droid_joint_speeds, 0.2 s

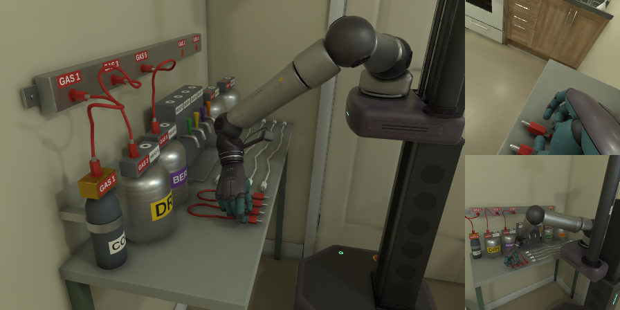R joints -67 78 -49 88 -73 -78 70, 383 383 14, -31 0 -95, 0 100 0, 16, tips 17 25 107, 17 69 108, 6 44 74, -10 40 66, -21 39 60. Torso joints 698. Base. Camera 250 1084 508, 22 -88 -41, -97 -24 0

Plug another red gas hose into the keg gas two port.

[-0.04, 0.07, 0.01, -0.05, 0.12, 0.07, 0.10, 0.84, 0.000, 0.000, 0.000, 0.000, 0.000, 0.000, 0.000, 0.000, 0.000, 0.000, 0.000, 0.000, 0.000, 0.000, 0.000, 0.001, 0.000, 0.000, 0.00]
